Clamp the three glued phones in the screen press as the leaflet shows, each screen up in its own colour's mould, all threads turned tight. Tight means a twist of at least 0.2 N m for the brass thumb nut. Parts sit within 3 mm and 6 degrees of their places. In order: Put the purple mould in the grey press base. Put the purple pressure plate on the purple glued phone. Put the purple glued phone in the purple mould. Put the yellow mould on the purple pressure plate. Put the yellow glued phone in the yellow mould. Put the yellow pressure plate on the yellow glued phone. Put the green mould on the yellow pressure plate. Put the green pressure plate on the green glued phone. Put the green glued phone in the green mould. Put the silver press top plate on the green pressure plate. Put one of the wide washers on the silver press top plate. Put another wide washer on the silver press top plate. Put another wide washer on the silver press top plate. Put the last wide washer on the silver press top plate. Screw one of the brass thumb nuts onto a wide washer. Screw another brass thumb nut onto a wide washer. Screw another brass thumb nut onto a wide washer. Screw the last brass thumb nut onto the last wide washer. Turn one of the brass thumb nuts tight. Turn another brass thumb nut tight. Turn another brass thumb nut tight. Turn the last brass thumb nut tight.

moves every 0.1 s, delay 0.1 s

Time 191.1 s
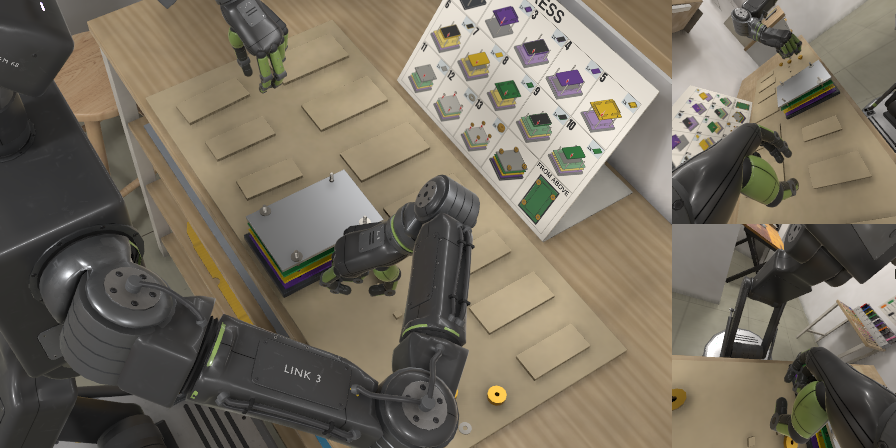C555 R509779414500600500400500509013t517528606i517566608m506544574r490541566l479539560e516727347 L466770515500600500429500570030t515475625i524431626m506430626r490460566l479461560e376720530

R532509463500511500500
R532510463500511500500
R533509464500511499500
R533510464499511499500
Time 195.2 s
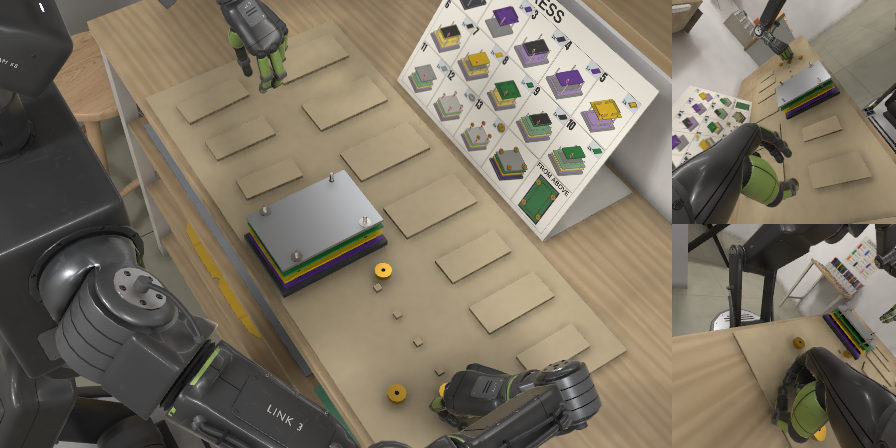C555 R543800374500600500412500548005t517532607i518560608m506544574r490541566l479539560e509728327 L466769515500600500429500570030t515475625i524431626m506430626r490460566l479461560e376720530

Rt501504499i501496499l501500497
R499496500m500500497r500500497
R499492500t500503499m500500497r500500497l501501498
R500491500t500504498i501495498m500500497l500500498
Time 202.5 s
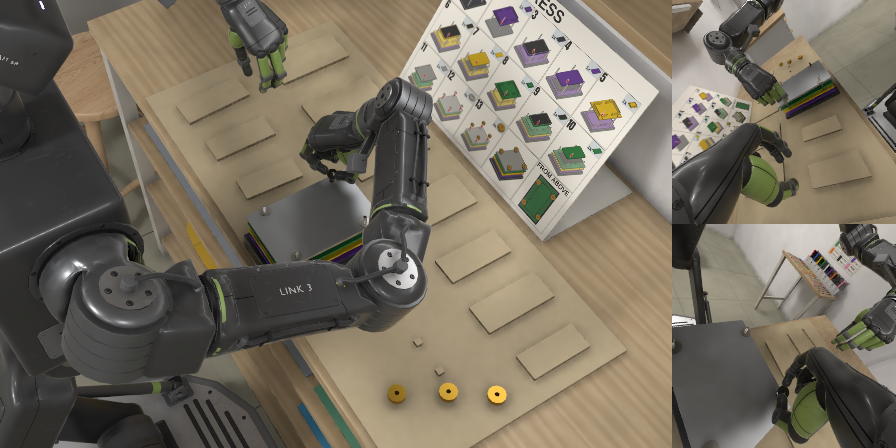C555 R498779471500600500412500548005t517532607i519558607m507545565r490542558l478541553e511729389 L466770515500600500429500570030t515475625i524431626m506430626r490460566l479461560e376720530

hold
hold
hold
hold
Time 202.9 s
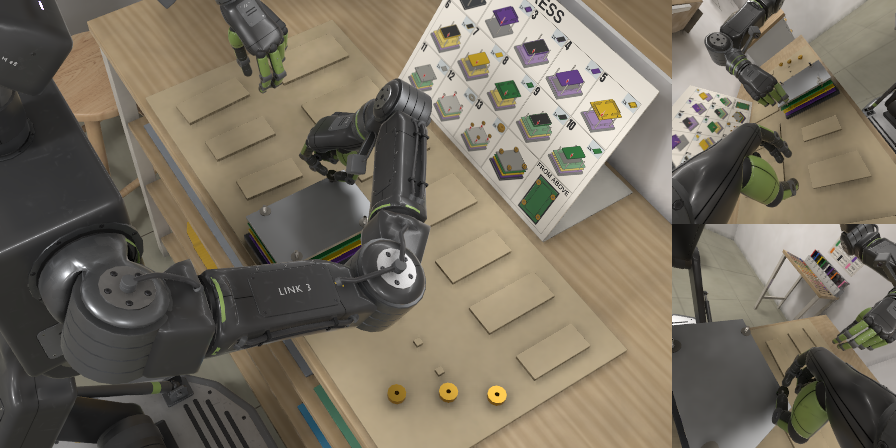C555 R497780471500600499412500548004t517532607i519559608m507545565r490542558l478541553e510730389 L465770515500600500429500570030t515475625i524431626m506430626r490460566l479461560e376720530

hold
hold
hold
R500503499
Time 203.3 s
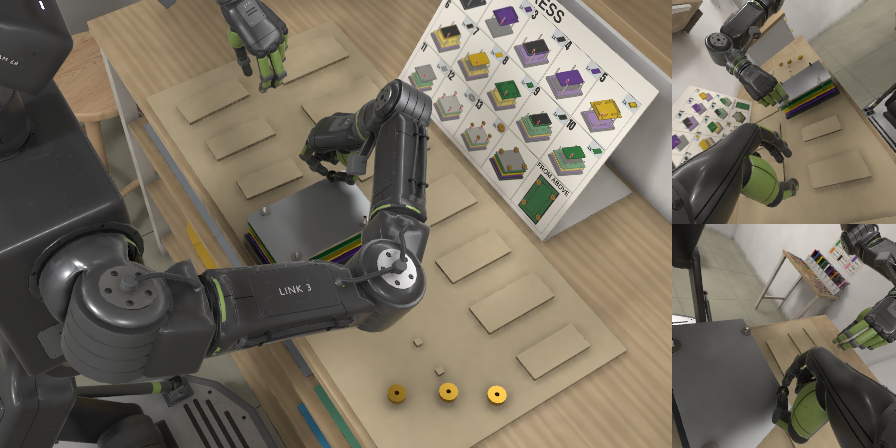C555 R498780471500600499412500548004t517533607i519559608m507545565r490542558l478541553e510730389 L466770515500600500429500570030t515475625i524431626m506430626r490460566l479461560e376720530

R500508499
hold
R499501499
hold
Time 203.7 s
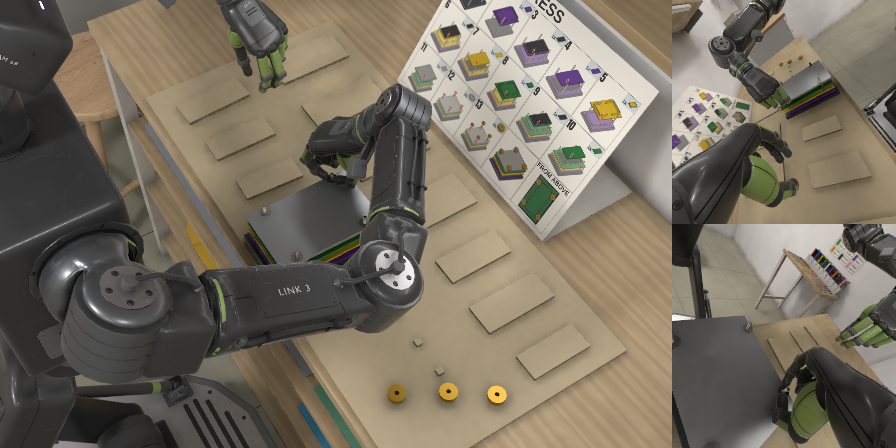C555 R498783471500600499412500548004t517533607i519559608m507545565r490542558l478541553e510731390 L466770515500600500429500570030t515475625i524431626m506430626r490460566l479461560e376720530

hold
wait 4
Rt501502499i500498499
Rt501500500i500499500
Rt500498500i500502500
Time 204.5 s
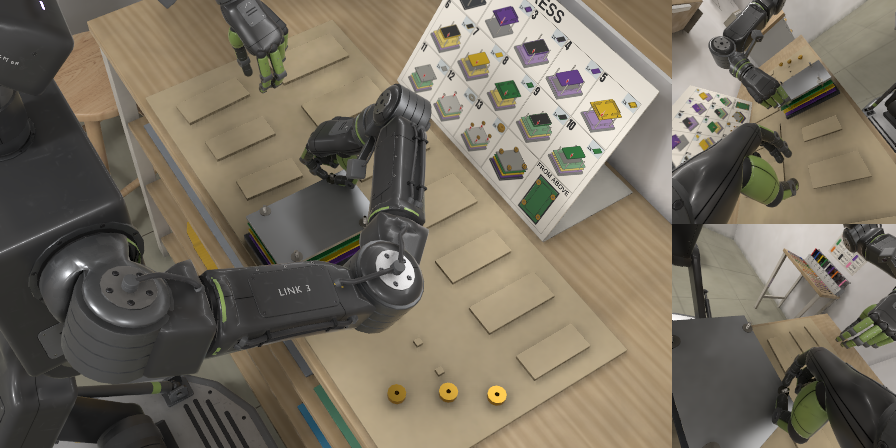C555 R497783471500600499412500548005t518532607i519559608m507545565r490542558l478541553e510731390 L466770515500600500429500570030t515475625i524431626m506430626r490460566l479461560e376720530

Rt500495500i500505500
Rt499492501i499509500m500499502r500500502l500500502
Rt500496500m500499505r500499505l500499504
Rt500499499i499504499m500500506
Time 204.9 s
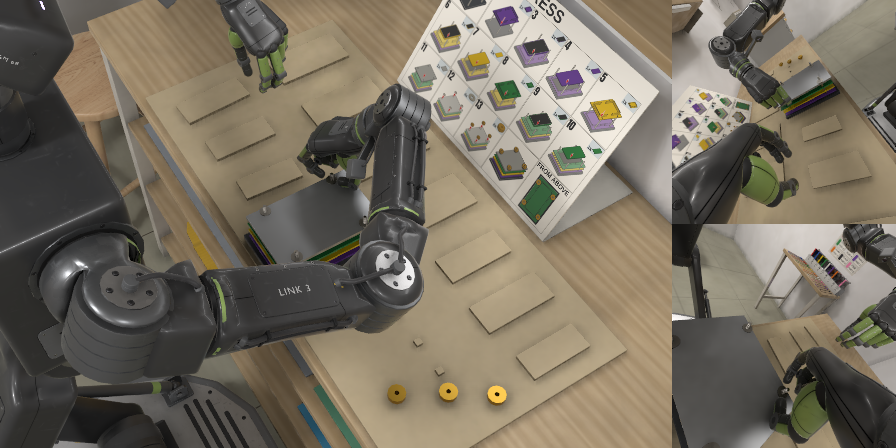C555 R497783471500600499412500548014t517526608i518566608m507544566r490542559l478541554e510731390 L466770515500600500429500570030t515475625i524431626m506430626r490460566l479461560e376720530

Rt500501499m500500506r500499504l500500503
R499498499r500499503
Rm500500503r500500502l500500502
R500498499r500500502
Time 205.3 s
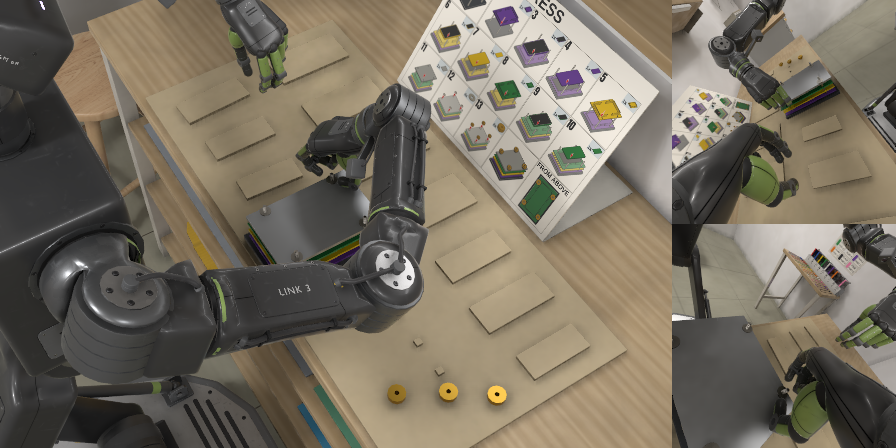C555 R497783471500600499412500548015t517526607i517568607m507544573r490540564l478540557e510731390 L466770515500600500429500570030t515475625i524431626m506430626r490460566l479461560e376720530

Rl501499502
R500493498
R499485498
R500477499
R500469499
